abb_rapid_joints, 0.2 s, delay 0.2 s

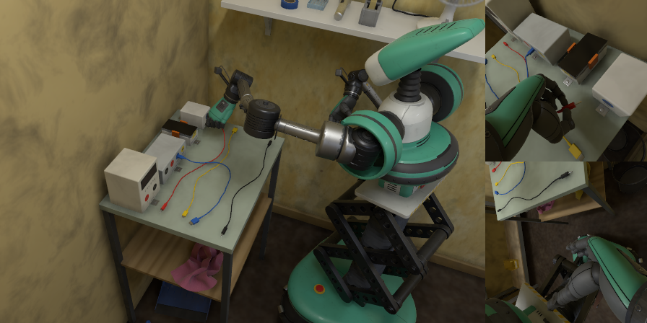R joints 12 20 -7 137 -99 112 -103, 259 -43 923, -72 64 -24, 55 32 -77, 96, tips 15 -12 123, 21 106 124, 4 106 125, -13 107 122, -28 104 102. L joints 107 32 -109 75 -107 85 -39, 647 223 860, 25 -22 -94, -1 -97 23, 0, tips 18 -35 106, 19 -56 108, 7 -45 64, -10 -42 57, -22 -42 52. Torso joints 201. Base. Camera -314 1150 1901, 48 -55 -68, -71 -70 6
T_ROB_R: MoveAbsJ [12.1,19.9,-7.5,137.0,-98.8,112.2,-103.0], vmax, fine, tool0;
T_ROB_R: g_MoveTo 96.0;
T_ROB_R: Set_thumb [15.0,-12.0,123.1];
T_ROB_R: Set_index [21.1,105.7,124.2];
T_ROB_R: Set_middle [4.0,106.4,125.3];
T_ROB_R: Set_ring [-12.5,106.7,121.6];
T_ROB_R: Set_little [-28.1,104.4,102.2];
T_ROB_L: MoveAbsJ [106.9,32.3,-108.9,75.5,-106.8,84.6,-38.6], vmax, fine, tool0;
T_ROB_L: g_MoveTo 0.3;
T_ROB_L: Set_thumb [18.0,-35.4,106.1];
T_ROB_L: Set_index [18.6,-56.1,108.3];
T_ROB_L: Set_middle [6.6,-45.2,63.5];
T_ROB_L: Set_ring [-10.1,-42.4,57.0];
T_ROB_L: Set_little [-22.0,-41.9,51.6];
Set_torso [200.7];
Set_base [0.0,0.0,0.0];

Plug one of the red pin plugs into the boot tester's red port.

T_ROB_R: MoveAbsJ [12.2,19.9,-7.4,137.0,-98.7,112.2,-102.9], vmax, fine, tool0;
T_ROB_L: MoveAbsJ [109.9,42.2,-108.2,78.0,-100.0,89.6,-29.2], vmax, fine, tool0;
T_ROB_L: g_MoveTo 0.0;
T_ROB_L: Set_thumb [18.0,-38.7,104.7];
T_ROB_L: Set_index [19.3,-52.0,105.8];
T_ROB_L: Set_middle [6.6,-45.2,63.4];
T_ROB_L: Set_ring [-10.2,-42.5,57.2];
T_ROB_L: Set_little [-21.8,-42.1,51.6];
Set_base [0.2,0.1,0.0];
